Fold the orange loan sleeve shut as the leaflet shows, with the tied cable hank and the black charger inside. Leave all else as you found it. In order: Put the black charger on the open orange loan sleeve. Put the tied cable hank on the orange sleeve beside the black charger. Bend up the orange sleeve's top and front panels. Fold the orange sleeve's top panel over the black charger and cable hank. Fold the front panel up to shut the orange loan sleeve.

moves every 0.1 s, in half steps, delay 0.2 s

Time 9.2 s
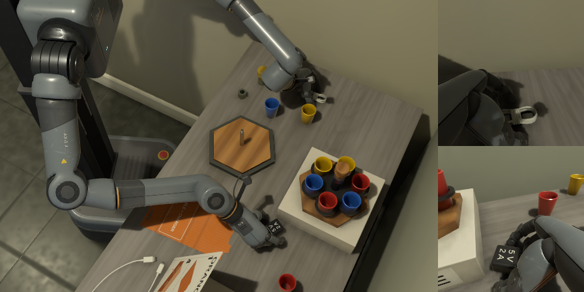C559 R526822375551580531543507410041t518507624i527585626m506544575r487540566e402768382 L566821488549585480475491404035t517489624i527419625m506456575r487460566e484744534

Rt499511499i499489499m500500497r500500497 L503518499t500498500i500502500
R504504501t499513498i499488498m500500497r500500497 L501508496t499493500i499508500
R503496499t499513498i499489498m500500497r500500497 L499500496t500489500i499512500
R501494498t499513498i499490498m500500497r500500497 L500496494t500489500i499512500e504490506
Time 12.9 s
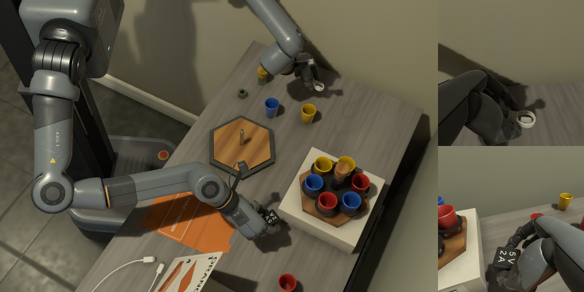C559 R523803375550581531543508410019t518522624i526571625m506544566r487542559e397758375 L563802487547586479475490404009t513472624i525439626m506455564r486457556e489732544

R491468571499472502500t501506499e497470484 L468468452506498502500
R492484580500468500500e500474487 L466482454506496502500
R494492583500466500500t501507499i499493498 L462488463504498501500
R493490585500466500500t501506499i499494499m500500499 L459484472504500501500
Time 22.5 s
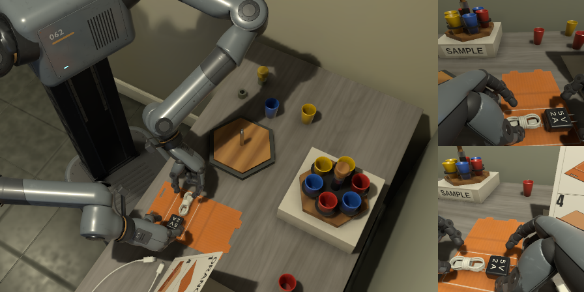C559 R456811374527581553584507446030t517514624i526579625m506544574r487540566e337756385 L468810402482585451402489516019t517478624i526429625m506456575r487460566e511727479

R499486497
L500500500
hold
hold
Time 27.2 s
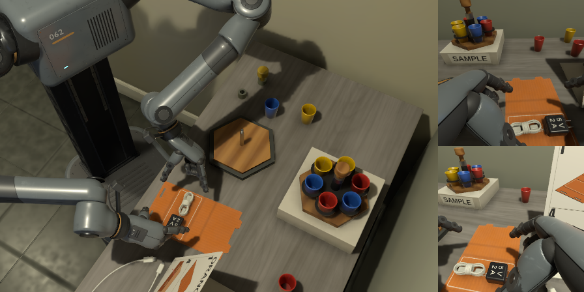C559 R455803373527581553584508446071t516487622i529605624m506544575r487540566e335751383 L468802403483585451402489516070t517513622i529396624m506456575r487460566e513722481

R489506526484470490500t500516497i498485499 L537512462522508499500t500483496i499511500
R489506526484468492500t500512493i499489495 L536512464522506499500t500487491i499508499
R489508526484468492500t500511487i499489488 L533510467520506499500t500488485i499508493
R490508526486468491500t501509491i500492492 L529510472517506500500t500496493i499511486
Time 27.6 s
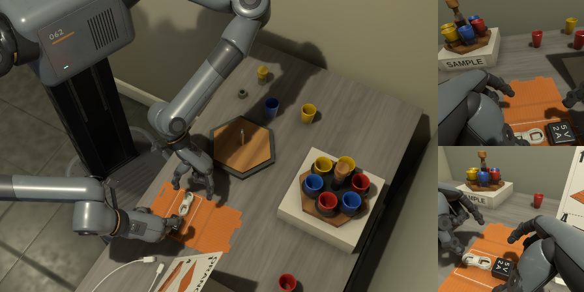C559 R453804378523584549592498461046t517504622i527589624m506544575r487540566e334750383 L475805397482591462402488519047t517495621i528408625m506456575r487460566e512721480

R490508528486468491500t501504500i500497499m500500499r500500499 L530510475515506499500t500496494i499510485
R490508528484468492500t500501496i500499496m500500501r500500501 L527510478515506499500t500498499i500500501
R488510528484468492500t500499500i500500499m500500501r500500501 L526510480516506497500t501493496i500501503m500500498r500499498
R488510528484468492500t500503498i500497498m500500499r500500499 L524510481513506498500t500500501i500501498m500500501r500499500
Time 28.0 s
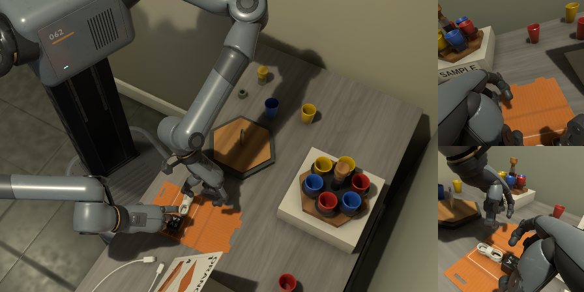C559 R451806383517588544598489484032t517514614i527581617m506544574r487540566e333750383 L481807392481595475403486521032t517487610i527421611m506456575r487460566e511720476

R490510528483470494500t500501497i500498496m500500499r500499500 L521510482511504498500t500498501i500506494m500500499r500500499
R492510529483468494500t500501499i500499499r500500499 L519508482511504498500t499502500i500498498m500500501r500500501
R494508530486468493500t500499498i500502498m500500501r500500501 L518506479511504498500t500501500i500498501
R494506528486468493500t499500500i500500499 L519504477511504498500t500499499i500501500m500500499
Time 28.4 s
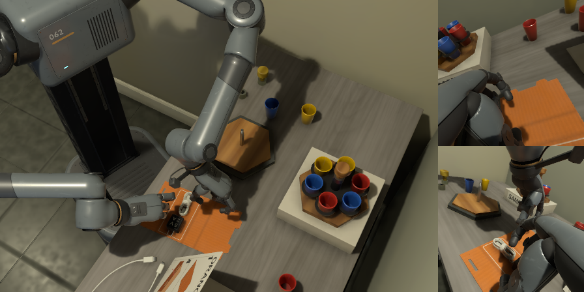C559 R449809389512593536598484509029t518515610i527577612m506544574r487540566e333751383 L486809388482597486404485523028t517484610i527423612m506456574r487459566e509721473

R495506530483468494500t500503499i500496498m500500499r500500499 L516504478511504498500t501495499i500506498m500500497r500500497
R497506531483470494500t500499500i500499500m500500501r500501500 L516504478510504497500t500493499i499507498
R497506531485470495500t500502499i500498500m500500499r500500499 L514504478510504497500t500494498i499506497m500500497r500500497
R497506531485468495500t500499500i500502500m500500501r500500501 L514504478510504497500t499505500i500496498m500500503r500500503
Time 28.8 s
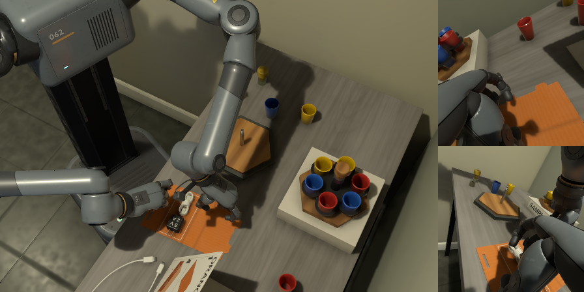C559 R447810395509596527592481534027t517516609i527576610m506544574r487540566e335752383 L490810383483598495404484525025t518482609i527425611m506456572r487459565e506723468

R497510531484468492500t500502500i500499499m500500499r500500499 L514506478510504497500t500507500
R497514531484470492500t500504500i500496499m500500497r500500497 L513510477510504497500
R499524527487474495500i500496499e516504497 L509522480507504498500r500500501
R500530519489480496500t500503498i500497498m500500497r500500497 L507530486505502498500
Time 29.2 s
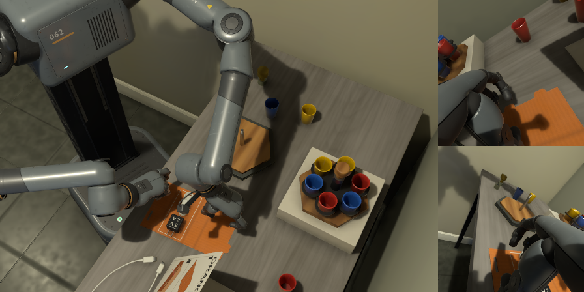C559 R447812401509598517581482556027t517516609i527576610m506544574r487541566e338753383 L493812379485599503405484527028t517484608i527423609m506456574r487459566e502724463

R498524510494488498500t500496499i500504499m500500503r500500503 L506522494
L503508499
L499500502500500500500
hold
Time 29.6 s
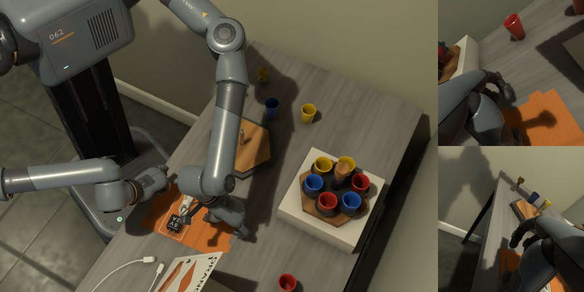C559 R447817404510599512572485567025t517518608i527575609m506544573r487540565e340754383 L494816376486599506405485527030t517485608i527422609m506456575r487459567e497728459

R500502500 L500502500
R497516497 L500516500
R495530496500502500500 L498532499
R495530496 L498534499
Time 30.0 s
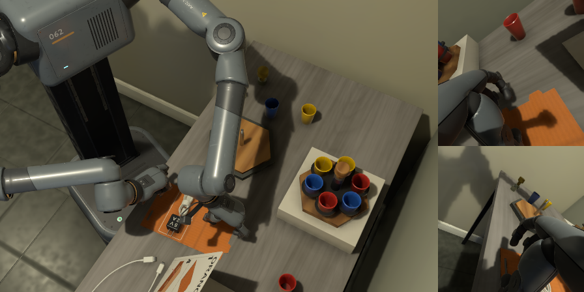C559 R447818405510599512573485567029t517515608i527577609m506544575r487541567e340754383 L494817376486599506405485527030t517485608i527422609m506456575r487459567e497728459

R496524499 L498526499500502500500
R498518499 L499518502
R499514502 L499514502
R499508502 L500508500
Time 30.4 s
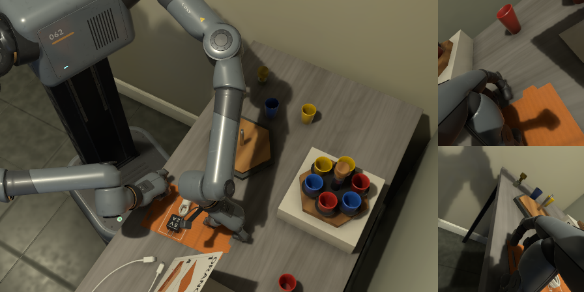C559 R446824404510599512573485566029t517515608i527577609m506544575r487541567e340756384 L494823376486599507405484528030t517485608i527422609m506456575r487459567e495732458

hold
hold
R504504499 L497504503
R509504499t500499500 L492502504
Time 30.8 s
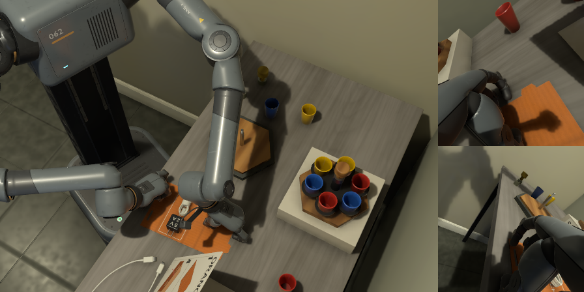C559 R446825404510599512573485567029t517515608i527577609m506544575r487541567e341757384 L494824376486599506405485528030t517485608i527422608m506456575r487459567e494733458

R511502498 L492502505
R510502495 L492502505i500500501
R510502495 L492502505
R510502495 L490500505i500500501
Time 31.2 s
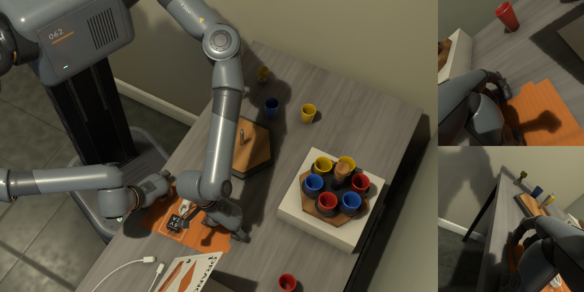C559 R447825403509599512573485567029t518515608i527577609m506544575r487541567e342757384 L493824377486599506405485528030t517485608i527422608m506456575r487459567e495732458

hold
R507502498 Li500503500
Rt496500500 Li500504500
Li500505500
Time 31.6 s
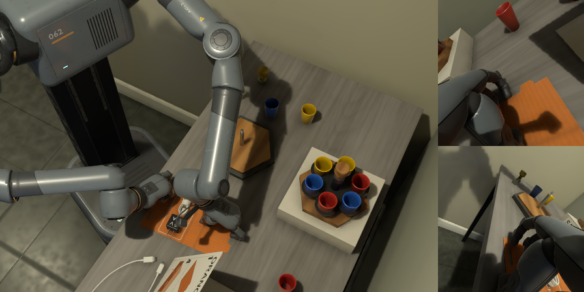C559 R448825403509599512573485566030t520514608i527577609m506544575r487541567e343757384 L492823377486599506405485528032t517485608i527419610m506456575r487459567e495732459

Rt495500500 Li500506500
R505502498t494501500 L495504502
R508502496 Li499507499
Rt494501499 L492504504
Rt493502499 Li499508498
Li499509498
Rt492502499 Li499510498
L493504502
R508498496t491502499 L493500502i499511497
R508494496 L493496502501500503500
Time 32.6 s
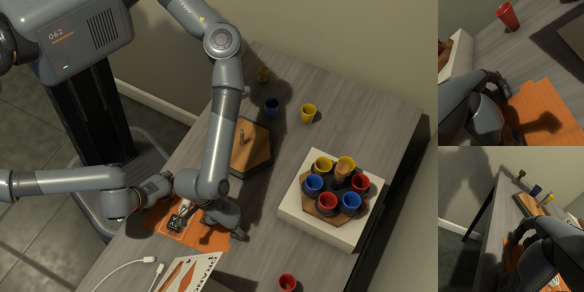C559 R448825403509599512574485566030t519514608i527577609m506544575r487541567e343758384 L492823377487599506405485528032t517485608i527419610m506456575r487459567e495732459

R508490496 L491490501i499512497
R508488496t492503499 L489484502i499512496
R508484495 L486480503i499513496
R510482495 L483480505i499513496
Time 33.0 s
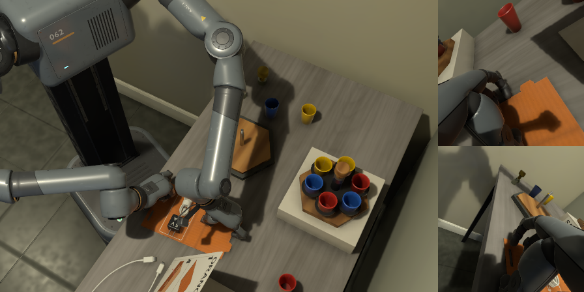C559 R449824403509599512574485566030t517514608i527577609m506544575r487541567e343757384 L492822377486599506405485527032t517485608i527419610m506456575r487459567e496731459

R513482494 L479480505
R515482493 L478480507i499513497
R516482491t493503498 L476480508i499514497
R519482490 L473482509
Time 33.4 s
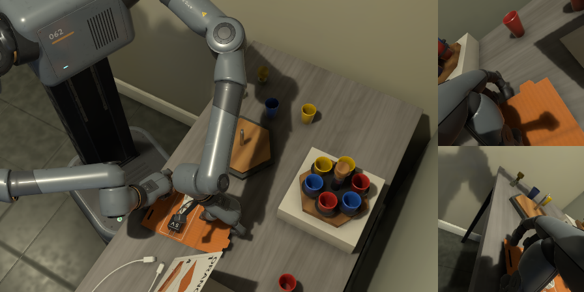C559 R449821403509599512574485566030t517514608i527577609m506544575r487541567e343756383 L492816378487599506405486527031t517485608i527420608m506456575r487459567e497728460

R520484490 L471486509
R522486491 L469488510
R522490491t494501499 L469490510i499508500
R522494491 L469492508
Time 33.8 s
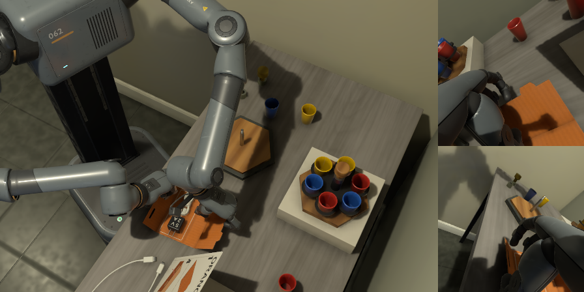C559 R451817402509599512574485566028t516516607i527577609m506544575r487541567e344755382 L489810379487599506405486527028t517485608i526427606m506456575r487459567e499724460

R520498490 L475496506i500502502
R515502493t497500500 L481498506i500498503
R505504498t498499500 L495502502i500495504
R495506502 L508506496i501493504
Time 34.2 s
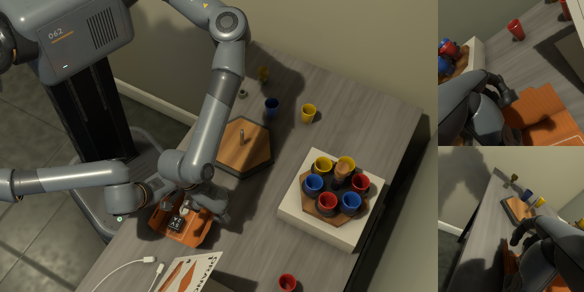C559 R454814400510599511574485566027t513517607i527577609m506544575r487541567e347755382 L483807381486599506405485527024t517485608i526434604m506456575r487459567e499722461

R485510507t499498500 L518512492i501491505
R480510508t500498501 L520514490i501491505
R478506509t501498501 L525512490i501494502
R482498508t503498501 L525504490i500498499
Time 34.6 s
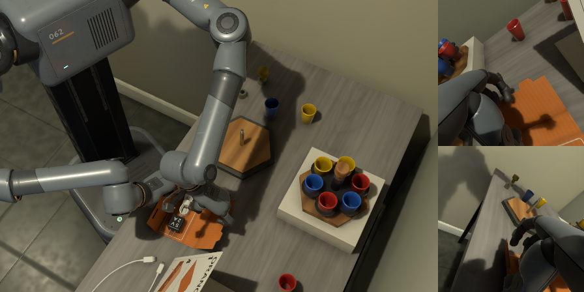C559 R452815401510599512573485566028t513516607i527577609m506544575r487541567e346755382 L485808380486599507405484528029t517485608i527425609m506456575r487459567e499722461

R492486505t504499500 L518490492
R499478502t503500500 L510478495i500501499
R503484499 L505482498
hold
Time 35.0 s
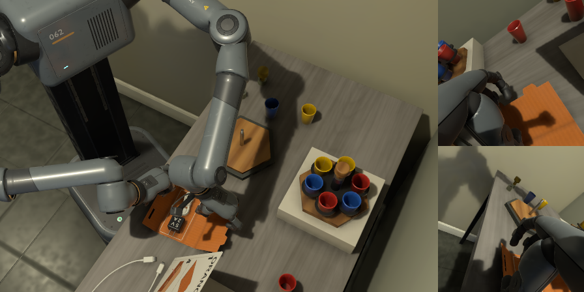C559 R450814402510599512573485566030t516514608i527577609m506544575r487541567e342754382 L490808378485599507405484528030t517486608i527422609m506456575r487459567e499723461

hold
R500500500
hold
Lt500501503i500497505m500500504r500501501
Lt500508511i501488513m500496521r500502513
Lt499518514i502475512m500473542r500489538
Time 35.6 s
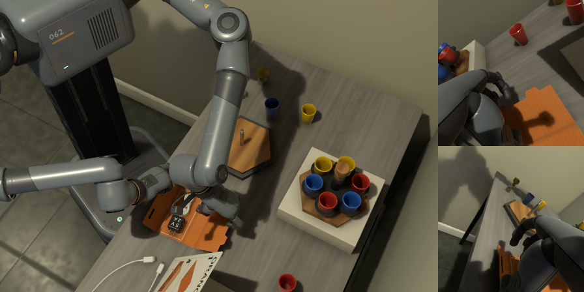C559 R450812402510599512573485566030t517514608i527577609m506544575r487541567e342753382 L490806378486599507405484528030t517485608i527422609m506456575r487459567e500722461

Lt500524510i502477507m500448543r497453552
Li501487502m500448527r495436539
Lm500466508r496453516
Lt500503499m500484499r498478500
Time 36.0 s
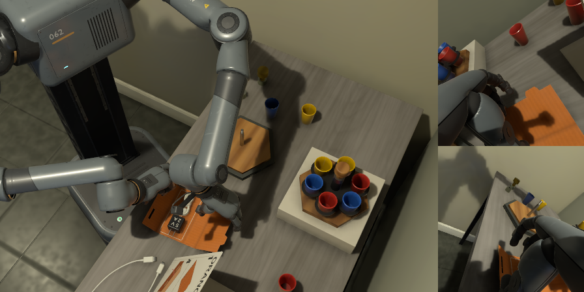C559 R450812402510599512573485566030t517514608i527577609m506544575r487541567e342753382 L490806378486599507405484528071t516503623i529398623m506432617r487449607e500722461

Lm500491499r499489498
hold
Lt500501500i500499500
hold
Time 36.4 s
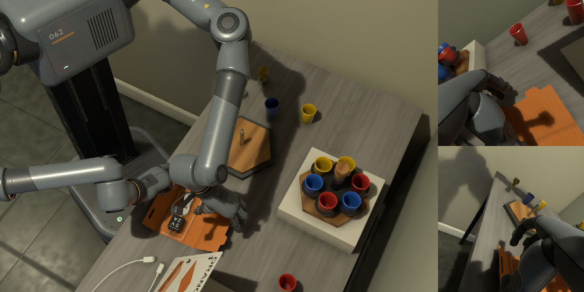C559 R450812402510599512573485566030t517514608i527577609m506544575r487541567e342753382 L490806378486599507405484528096t517512622i529394624m506396625r483399622e500722461

hold
hold
R502496471487502495500t500496505i500505506 L503500497499500502500t500496501i500505501m500504500r500504500
R505492444474504489500t500491512i500510514 L505502493501502504500m500505500
R506490432467506486500t500492512i500507512 L505506493500504506500t500496501r500504500
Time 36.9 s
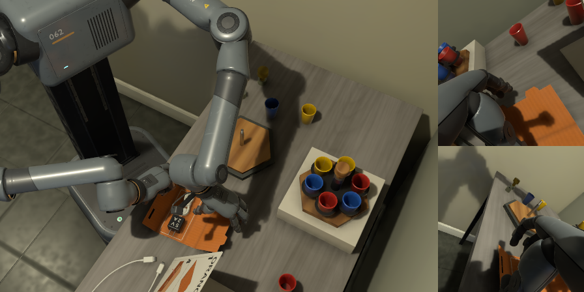C559 R450812402510599512573485566030t517514608i527577609m506544575r487541567e342753382 L490806378486599507405484528096t517513622i529395624m506393625r482394621e500722461

R506492432467506486500e483480494 L505510493500504506500t500493501i500501499m500505500r500504500
R506492432467506486500i500501501 L506512494500502506500t500492501i500499499m500505500r500504500
R507492432469506487500t500499501i500502501 L508514496500502506500i500498498m500505500r500504500
R506494436469506487500 L507516498500504506500t500496500m500505500r500504500
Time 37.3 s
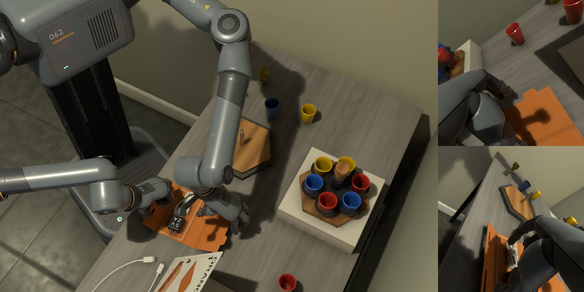C559 R451811388518598490575493566043t517506620i527586622m506544575r487541567e339750381 L491807377482598507406481530089t517507623i528405627m506399625r483399621e500723461

R506500443471506487500 L504518499500504506500t500496500m500505500r500504500
R503508463480504491500t500499500 L502516501t500496500i500501499m500505500r500504500
R502516482 L497512503t500496500i500504500m500505500r500504500
R500522494 L492510505t500496500i500505500m500505500r500504500
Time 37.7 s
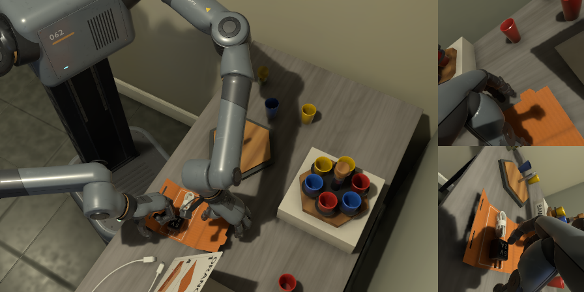C559 R453809374526591468577500564045t516505621i527588623m506544575r487541567e336749381 L492811376477597508408476532079t517500624i528403625m506405625r483404621e500726462

R500526500 L488506504t500496500i500505500m500505500r500504500
R499518502 L490500503t499496500i500505500m500505500r500504500
L493496502499502497500t499497500i500505500m500505500r500504500
L497494503499502496500t500497500i500505500m500505500r500504500
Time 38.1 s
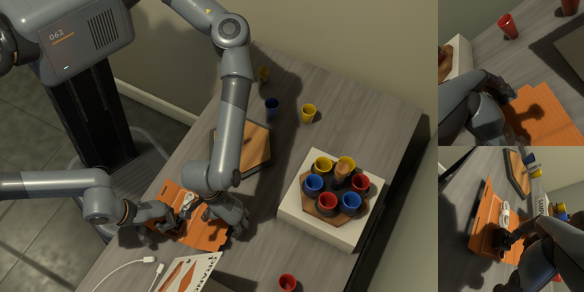C559 R453814371528589464577501563045t516505621i527588623m506544575r487541567e336751382 L491813377477597508408476532069t517495624i528408625m506411625r483409621e500727462

L497492501499500496500t500497500i500505500m500505500r500504500
L497492501498500495500t500497500i500505500m500505500r500504500
L496492501498502495500t500497500i500505500m500505500r500505500
L495490502498502495500t500497500i500505500m500505500r500505500
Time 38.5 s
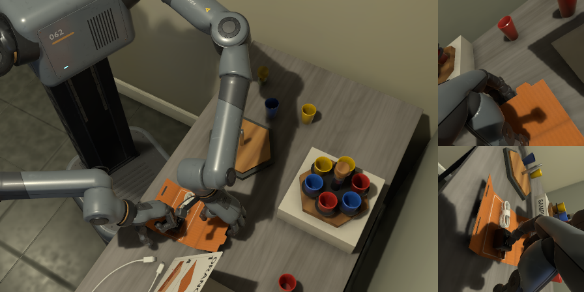C559 R453814371528589465577501563045t516505621i527588623m506544575r487541567e336751382 L490812377479598508408478533059t517491624i527415625m506418625r484414621e500726462

L494490504498502495500t500496500i500505500m500505500r500505500
L492490504498500495500i500505500m500505500r500505500
Ri500501499 L490490505498500493500t500496500i500505500m500505500r500505500
L486490503498502493500t500496500i500505500m500505500r500505500
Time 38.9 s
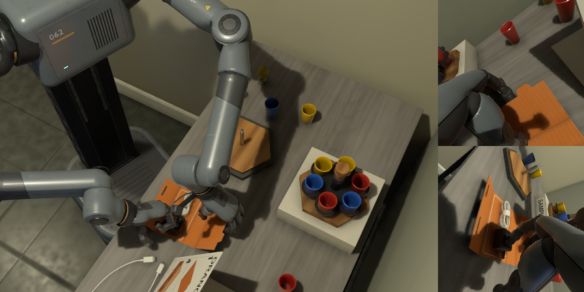C559 R453814371528589465577500563045t516505621i527588623m506544575r487541567e336751382 L489810378483598506408483534049t517488624i526421625m506424625r484419621e500724462

L486492503498502493500t500496500i500505500m500506500r500506500
Ri500501500 L485492505498502495500t500495500i500505500m500506500r500506500
L487492506t500495500i500505500m500500499r501506500
Ri500501501 L492492505505502508500t500495500i500505500r501506500
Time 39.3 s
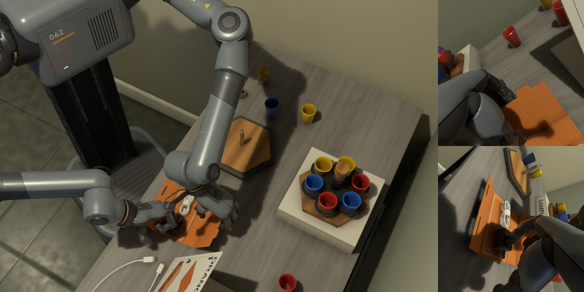C559 R453814371528589465577501563045t516505621i527588622m506544575r487541567e336751382 L487808378488599504407488535039t517483624i526427625m506429625r485426621e500722462

L492490504508502520500t500495500i500505500m500498500r501506500
L490492503504502512500t500495500i500505500r500500499
L490496505498502499500t500494500i500505500
L485498505497500490500t500494500i499505500
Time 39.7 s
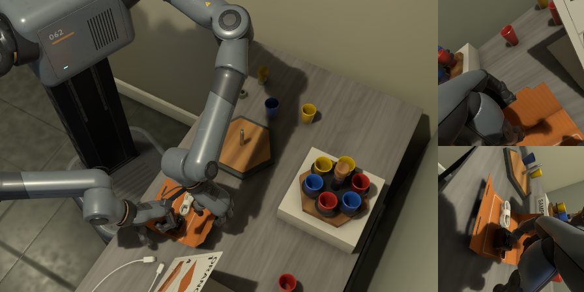C559 R453814371528589464577501563045t516505621i527588623m506544575r487541567e336751382 L484806380483598507409482536030t517478624i525433625m506430624r486433622e501721463

L486500503497500486500t500495500i500500499r500499500
L488500504495502485500t500495500i500499500
L492500504493502485500t500495500
L495500502495500485500t500495500
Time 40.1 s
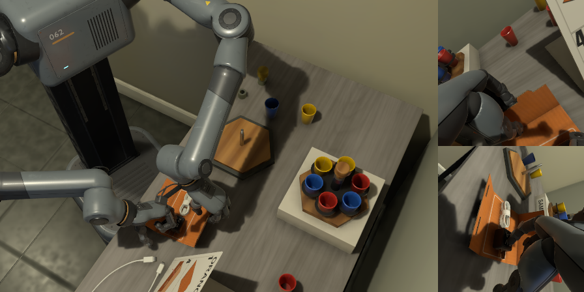C559 R453814371528589465577501563045t516505621i527588623m506544575r487541567e336751382 L482806381488599505408487537021t517471624i525437625m506429625r485431621e501720462

L496500501494500487500t500495500
L496502499496500492500t500495500
L500500500t500495500
L503494499t500495500
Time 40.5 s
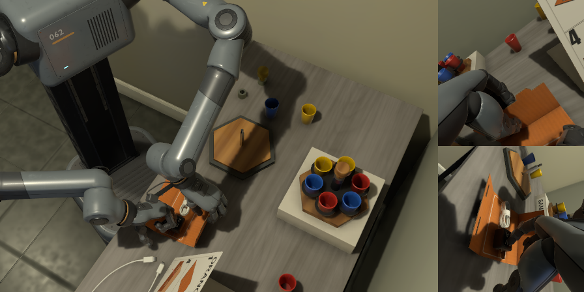C559 R453814371528589465577501563045t516505621i527588623m506544575r487541567e336751382 L481806381498600500407498538017t517465624i525435625m506429625r485431621e499718460

L503490499501500503500t500499499i500503499m500501500
L500484500503500503500t500494497i499506498m500503499
L497482501502500505500t501489495i499509497m500504498r500501500
L493480502502502505500t502485494i499510497m500505498r500502500
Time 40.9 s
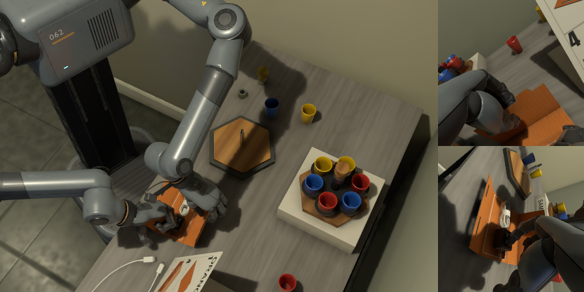C559 R453814371528589465577500563045t516505621i527588623m506544575r487541567e336751382 L481805381499600500407499538011t517460624i525435625m506430625r485431621e499718460

L492482504502502505500
L490482505502500505500t501492497i499508498m500502500r500502500
L490486505502500505500r500502500
L490490503502500505500i499509497
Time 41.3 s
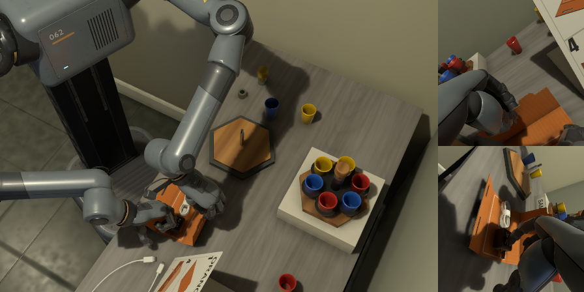C559 R453814371528589465577500563045t516505621i527588623m506544575r487541567e336751382 L480801382496600502408495538000t518452621i525439624m506435623r486433621e500716461

L492492504t501491496i499509497m500501500r500502500
hold
Lr500502500
L500498500i499510497
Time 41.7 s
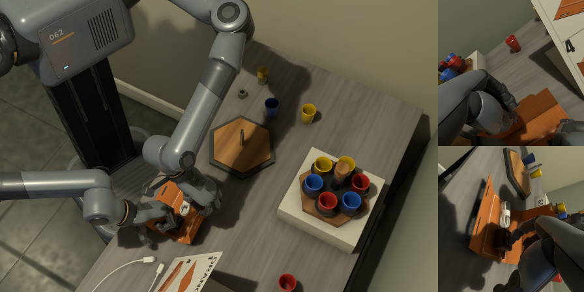C559 R453814371528589465577500563045t516505621i527588623m506544575r487541567e336751382 L477799383492600503408492538000t517453621i525440624m506436623r486435621e501715462

Lr500502500
hold
L497496501m500501500r500502500
L493492502
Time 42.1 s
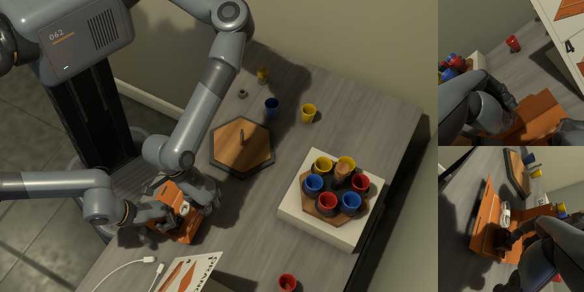C559 R453814371528589465577500563045t516505621i527588623m506544575r487541567e336751382 L477798383492600503408492538000t517453621i525440624m506436623r486437621e501715462

L490490503t502490496
L490490505
L490492505
L492494504
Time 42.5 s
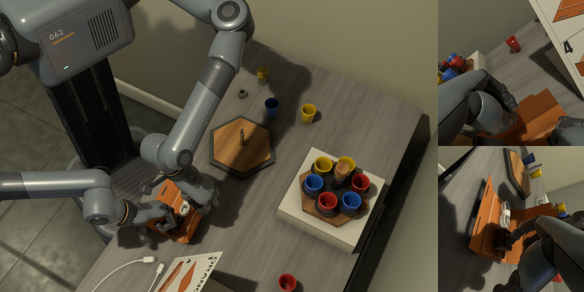C559 R453814371528589465577500563045t516505621i527588623m506544575r487541567e336751382 L476797383492600503408492538000t517453621i525440624m506437623r486438621e501714462

hold
hold
L500496500
hold
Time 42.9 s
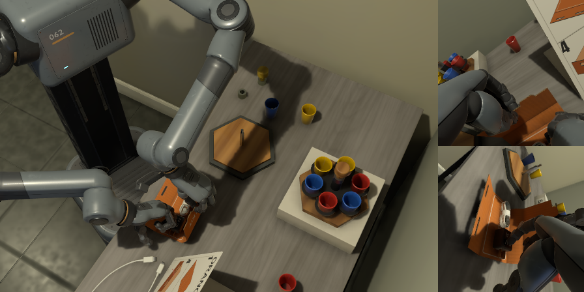C559 R453814371529589465577500563045t516505621i527588623m506544575r487541567e336751382 L474796384492600503408492538000t517453621i525440624m506437623r486438621e501714462

L500498500
hold
Lt501495498i500505498
L500500500t500501500i500501500r500501500
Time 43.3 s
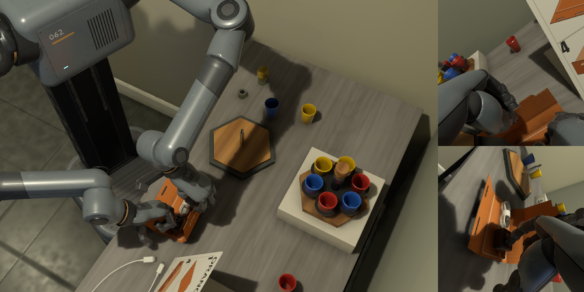C559 R453814371529589465577500563045t516505621i527588623m506544575r487541567e336751382 L474796384492600503408492538000t517453621i525440624m506437623r486438621e501713462

Li500499500m500499500r500499500
Lt500501500i500498500m500498500r500498500
Lt500501500i500498500m500497500r500497500
Lt500503500i500497500m500496500r500496500
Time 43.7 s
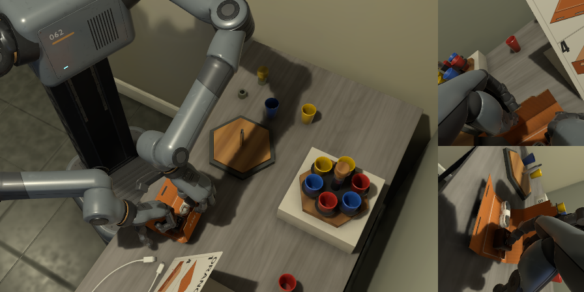C559 R453814371528589465577500563045t516505621i527588623m506544575r487541567e336751382 L474796384492600503408492538001t517455622i525438625m506437623r486437621e501714462

Lt500515501i501492500m500491501r499492500
Lt500522502i501487500m500485501r499490500
Lt500526501i502484500m500484501r499489500
Lt500518501m500488501r499489500
